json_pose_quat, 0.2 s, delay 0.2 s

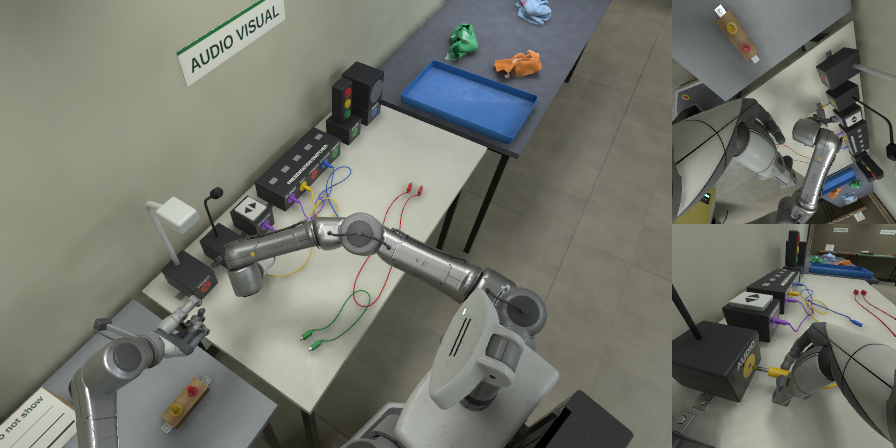R 766 55 36, 50 10 -86, 20 -98 0, 2, tips 18 38 122, 19 62 123, 7 49 66, -11 47 59. L 564 274 332, 30 -95 -8, 3 -7 100, 11, tips 17 -31 122, 18 -71 123, 7 -47 80, -11 -44 71. Base. Camera 36 357 1206, 45 -41 -79, -67 -74 0
{"right": {"position": [0.766, 0.055, 0.036], "rotation": [0.027, -0.960, -0.095, -0.264], "gripper": 0.002, "thumb": [0.018, 0.038, 0.122], "index": [0.019, 0.062, 0.123], "middle": [0.007, 0.049, 0.066], "ring": [-0.011, 0.047, 0.059]}, "left": {"position": [0.564, 0.274, 0.332], "rotation": [0.672, 0.725, 0.114, 0.101], "gripper": 0.011, "thumb": [0.017, -0.031, 0.122], "index": [0.018, -0.071, 0.123], "middle": [0.007, -0.047, 0.080], "ring": [-0.011, -0.044, 0.071]}, "base": [0.000, 0.000, 0.000]}

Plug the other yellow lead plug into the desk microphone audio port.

{"right": {"position": [0.773, 0.057, 0.036], "rotation": [0.026, -0.960, -0.097, -0.261], "gripper": 0.000, "thumb": [0.018, 0.050, 0.117], "index": [0.021, 0.050, 0.117], "ring": [-0.011, 0.047, 0.060]}, "left": {"gripper": 0.012, "index": [0.018, -0.069, 0.123]}}
